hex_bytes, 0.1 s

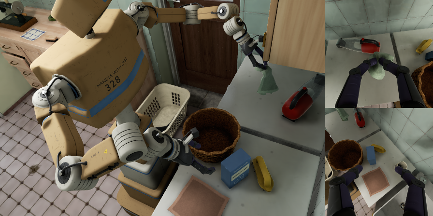R 1 727 420, 57 79 23, 37 0 -93, 78, tips 0 -48 146, 0 47 147. L 326 829 928, 53 75 -40, -59 -1 -81, 0, tips 0 7 146, 0 -10 147. Camera 1139, -14 74 66, 98 18 0

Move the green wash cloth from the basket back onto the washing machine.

80080080080080080061B8008008008008008007D27C287A86D7C5781FFF800800800800800800
